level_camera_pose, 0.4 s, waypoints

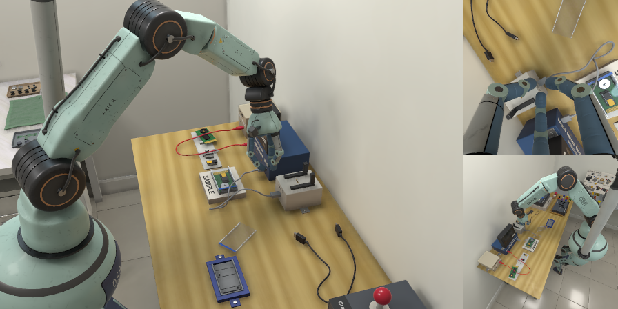R 81 775 1047, 11 93 -35, -63 34 70, 17, tips 0 -16 146, 15 8 147, -14 8 147. Base. Camera 920, -1 58 82, 100 3 0
R520694512511593465437534570017t500500500i500500500m500500500 B500500500

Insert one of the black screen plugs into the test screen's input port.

R530697496480597485468508594017
